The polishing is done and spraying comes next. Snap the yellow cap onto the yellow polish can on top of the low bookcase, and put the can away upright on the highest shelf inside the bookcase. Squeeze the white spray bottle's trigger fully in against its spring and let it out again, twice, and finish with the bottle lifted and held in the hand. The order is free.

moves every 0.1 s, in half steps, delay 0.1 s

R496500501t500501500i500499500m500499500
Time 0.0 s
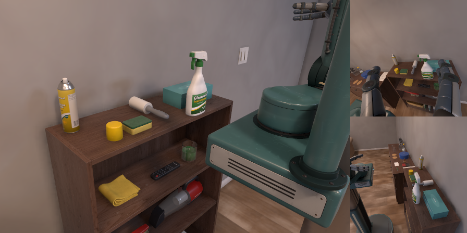C524 R588504454410511541543521588106t500437622i510562623m490562623e594481400

R486508504501496496500t500509500i500491500m500491500
R469522511503492491500t500512500i500488500m500488500
R450538518504486487500t500511500i500489500m500489500
R433554525505478481500t500509499i500490499m500490499
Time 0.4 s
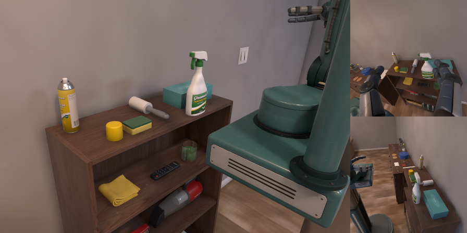C524 R583509456408515536538517591089t500447623i510551624m490551624e592481402

R424562528507476479500t500507499i500496499m500496499
R419564525506476477500i500496500m500496500
R416564522506478477500t500500501i500496500m500496500
R414562518507480479500t500512501i500486500m500486500
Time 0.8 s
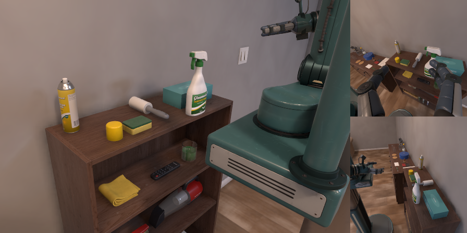C524 R565523461406529520523507597077t500454622i510545623m490545623e590480407

R411560514505482479500t500500501i500498500m500498500
R411560510503484481500t500513499i500492500m500492500e487500520
R410558506503484481500t500495499i500507500m500507500e497500519
R411556500503486483500e498500523
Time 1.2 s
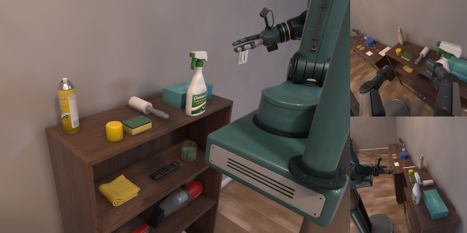C524 R546537463409541508509502600063t500462623i510538623m490538623e587480413

R410554496504490485500e500498528
R408552495502492486500e497498535
R407550491502494486500i500501500m500501500e484502539
R407550487502494488500e472504541
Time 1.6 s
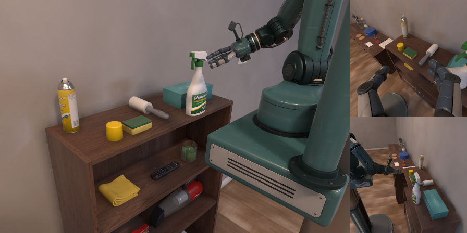C524 R526549462414551502501499600076t500454622i510545623m490545623e585480421

R404548483500496490500e461506545
R404548483500498490500e450510544
R406548483500496490500e442516542
R406548483500496490500e431522537
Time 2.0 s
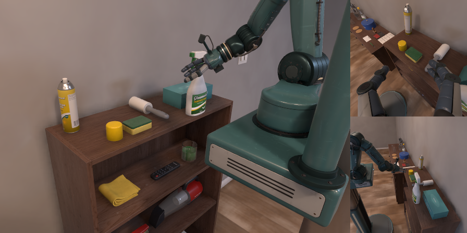C524 R505561458419558498497499600076t500454622i510545623m490545623e574483431

R406546483500498490500e422524531
R406546483500496490500e415524528
R404546483501496492500e411530524
R404546485501498492500e412536518
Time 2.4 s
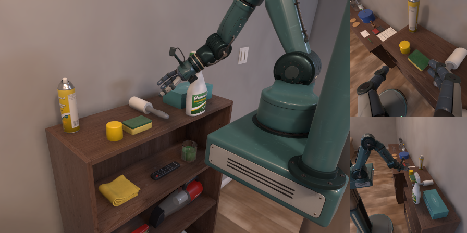C524 R485571454424565495493499600076t500454622i510545623m490545623e556488437

R406544485500498490500
R410542484501496492500
R427536487499498494500
R448524492499500496500
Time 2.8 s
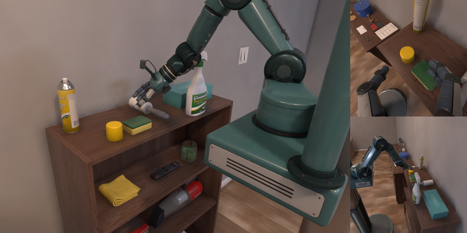C524 R466582450429570492489500599076t500454622i510545623m490545623e538496440

R471512497502500498500
R490502500
R500498500
hold
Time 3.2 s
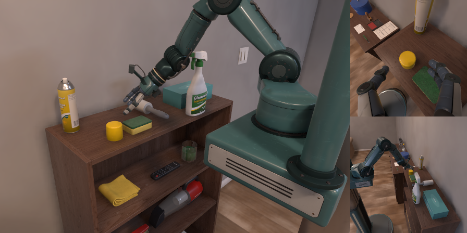C524 R462583450430571493489500599076t500454622i510545623m490545623e534497440

hold
hold
hold
hold
R504496497
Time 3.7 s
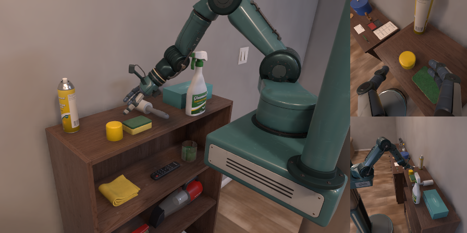C524 R461583450430571493489500599076t500454622i510545623m490545623e534498440

hold
R504498499
hold
hold
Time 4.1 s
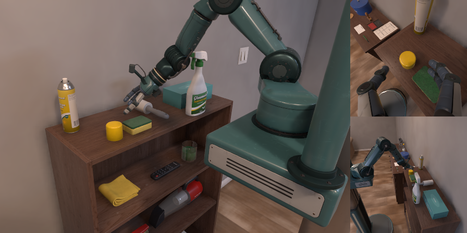C524 R462583450430571493489500599076t500454622i510545623m490545623e534497440

R493516497
R483536495
R477546494
R474548492
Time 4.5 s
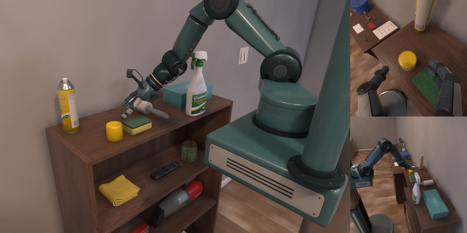C524 R459588449430571493489500599076t500454622i510545623m490545623e531501440

R475550494
R477550494
R481542493
R485534494
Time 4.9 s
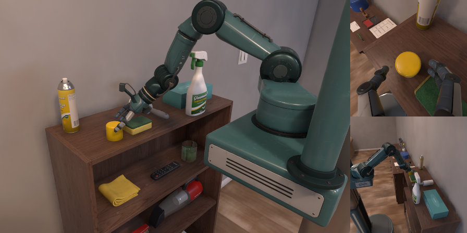C524 R452601448430571493489500599076t500454622i510545623m490545623e523512441

R491518497
hold
hold
R504498499
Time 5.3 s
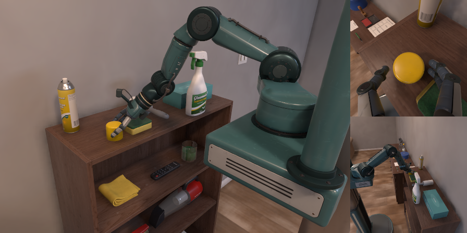C524 R451603448430571493489500599076t500454622i510545623m490545623e521515441

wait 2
Rt500505500i500496500m500496500
Rt500506500
Ri500496500m500496500
Ri500495500m500495500
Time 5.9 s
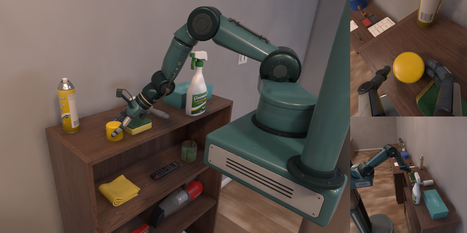C524 R451603448430571493489500599067t500460622i510541623m490541623e521515441

Ri500495500m500495500
Rt500501500i500495500m500495500
Rt500502500i500495500m500495500
Rt500503500i500495500m500495500
Rt500503500i500495500m500495500
Rt500503500i500495500m500495500
Rt500504500i500495500m500495500
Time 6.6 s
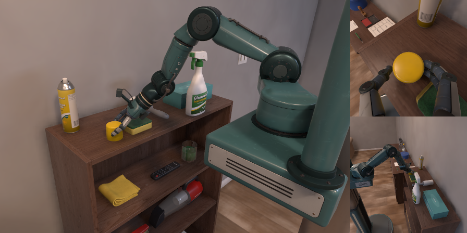C524 R451603448430571493489500599056t500463622i510533623m490533623e521515441

Rt500505500i500495500m500495500
Rt500499500i500500499m500495500
Rt500508499i500494499m500494499
Rt500518497i500487498m500488498
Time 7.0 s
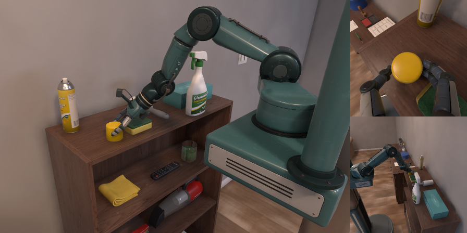C524 R451603448430571493489500599052t500463622i510530623m490529623e521515441

Rt500526494i500482496m500483496
R502496500
R498480500t500525494i500480496m500480495
R494460501i500480495
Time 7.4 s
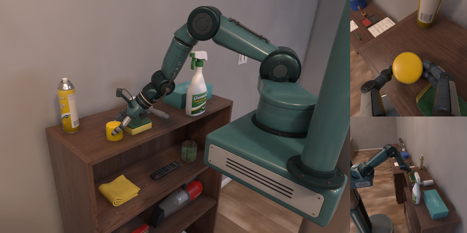C524 R451601448430571493489500599047t500468622i510529623m490529623e521513441

R488438500500504500500
R482422501498506500500
R476414502500510500500
R468412503500516500500
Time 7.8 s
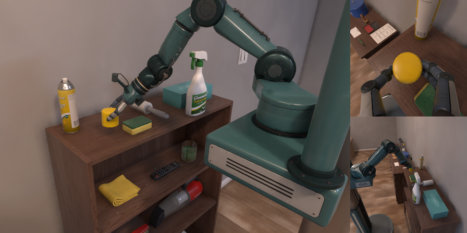C524 R447588448430571495493500600046t500468622i510528623m490528623e523506439

R460414502500522500500
R458418503500526500500
R466436501500524500500
R474454502500520500500
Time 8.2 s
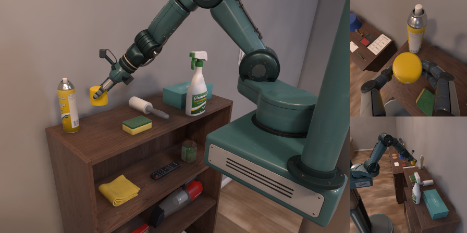C524 R438569449430571507511500599046t500468622i510528623m490528623e520492432

R478462503502518500500
R478462503502516502500
R478464502500516502500
R480464501500516500500
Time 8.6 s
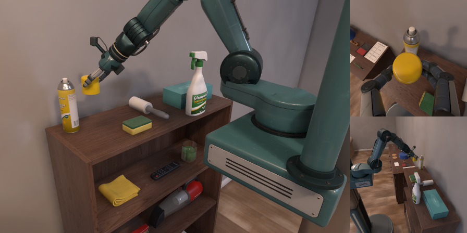C524 R432561450431570516523500597046t500468622i510528623m490528623e515487423

R480464501500516500500
R482464501500516500500
R486468504500516500500
R489472506502514500500
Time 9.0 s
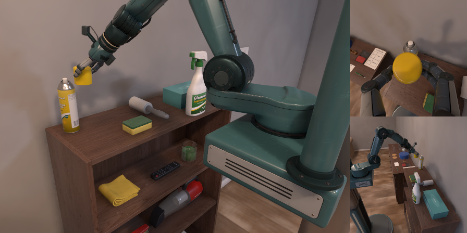C524 R427554450433571523534501594046t500468622i510528623m490528623e510486411

R495484505502508500500
hold
R504500501500502500500
hold
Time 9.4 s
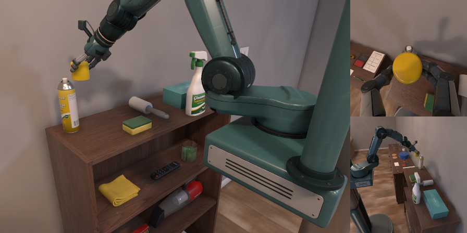C524 R426552451435571526537500593046t500468622i510528623m490528623e508487408

hold
hold
hold
R506498501
hold
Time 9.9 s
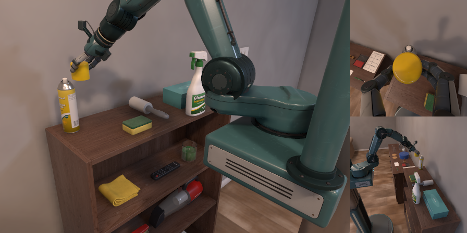C524 R426552450435571527538500593046t500468622i510528623m490528623e508487408

R506498501
hold
hold
R485500508
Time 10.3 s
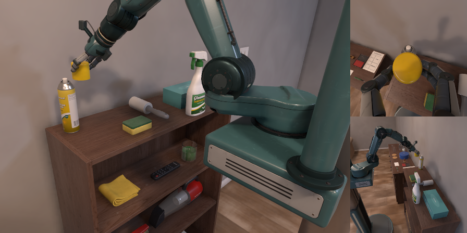C524 R426552451435571527538500593046t500468622i510528623m490528623e508487408

R464500518
R444500527
R434500531
R449510524500500500500
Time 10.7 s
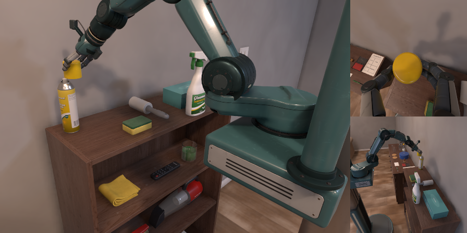C524 R416552455435571526537500593046t500468622i510528623m490528623e502492411

R470520515
R487528508
R501534504
R504528499
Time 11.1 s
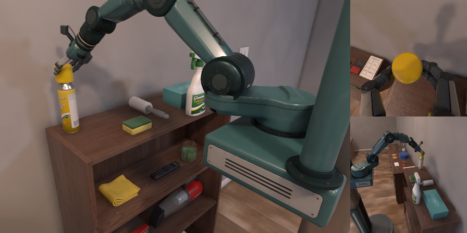C524 R410558458435571526537500593047t500467622i510528623m490528623e495499415

R504520499
R504516499
R506516499
R504516499
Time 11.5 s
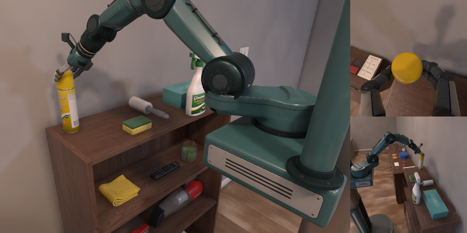C524 R410562458435571527537500593049t500466622i510529623m490529623e493500416

R504520501
hold
hold
R502508500
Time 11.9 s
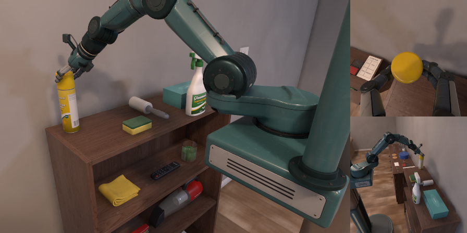C524 R410563458434570527538500593049t500465622i510529623m490528623e493501417

R502498500
R502488502498500498500
R504482501
R506482499
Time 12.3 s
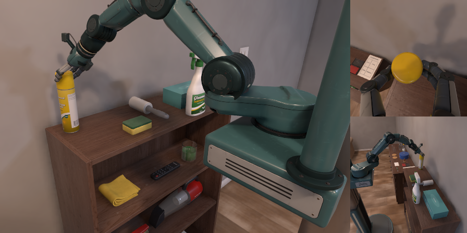C524 R409561458435572526537500593049t500465622i510529623m490529623e494500416

hold
hold
hold
R504498501
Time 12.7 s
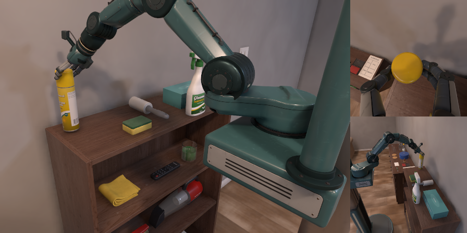C524 R410560458435571526537500593049t500465622i510529623m490529623e494500416

R504506501
R504512499
R504510499
hold
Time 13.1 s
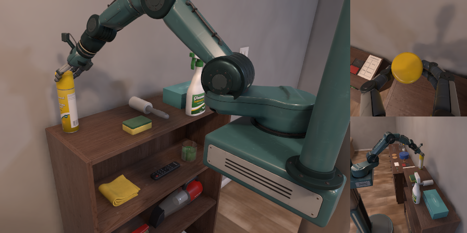C524 R410562458435571526537500593049t500465622i510529623m490529623e494500416

hold
Rt500513498i500490498m500490498
Rt500499500i500499500m500499500
Rt500499500i500501500m500501500
Rt500498500i500503500m500503500
Rt500498500i500504500m500504500
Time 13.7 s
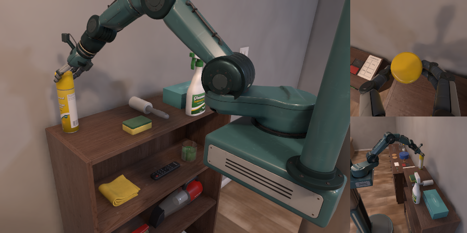C524 R410562458435571526537500593054t500463622i510531623m490530623e493500416

Rt500493500i500510500m500511500
Rt500486500i500514500m500515500
Rt500490500
Rt500496500
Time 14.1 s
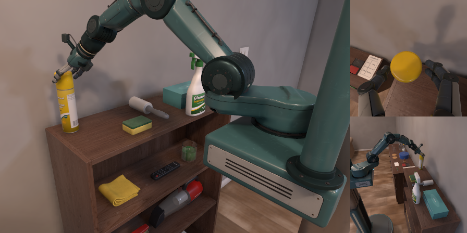C524 R410563458435571526537500593077t500452622i510543623m490543623e493500416

Rt500501500
Rt500502500
hold
R504504499501500504500
R504516497503498508500
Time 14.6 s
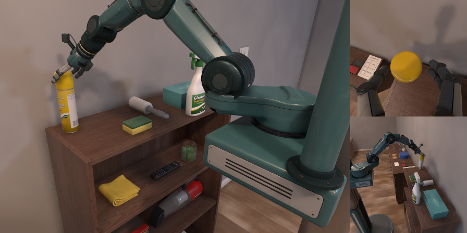C524 R410563458434571526537500593078t500453622i510545623m490546623e493500417

R502522498504498512500
R502522500504500510500
R507522505503502508500
R508520501503500508500
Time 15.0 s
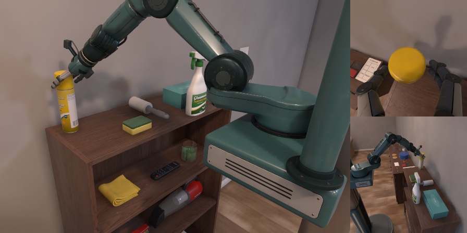C524 R409568458430565529538500593078t500453622i510545623m490546623e495500424

R512518498503498508500
R507518493501498508500
R503526491504500512500
R501540494507500517500
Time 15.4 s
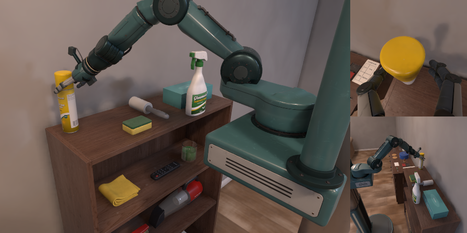C524 R410573458426560531538500593078t500453622i510545623m490546623e499507430

R503542495507498517500
R505532495505498515500
R503520495504498510500
R503508495
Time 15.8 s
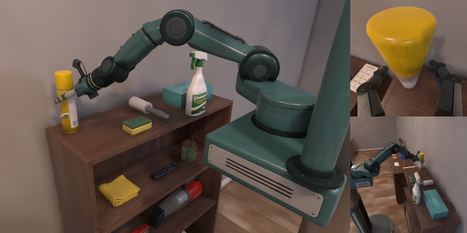C524 R410581457420551532537500593078t500453622i510545623m490546623e502519431

hold
hold
hold
Rt500505500i500495500m500495500
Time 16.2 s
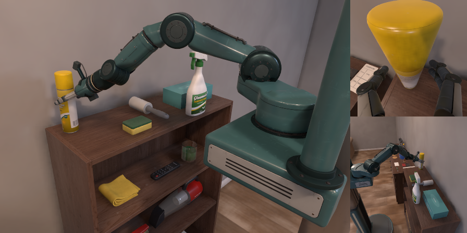C524 R410581457420550532537499593078t500453622i510545623m490546623e503519431

hold
Ri500495500m500495500
Rt500503500i500495500m500495500
Ri500495500m500495500
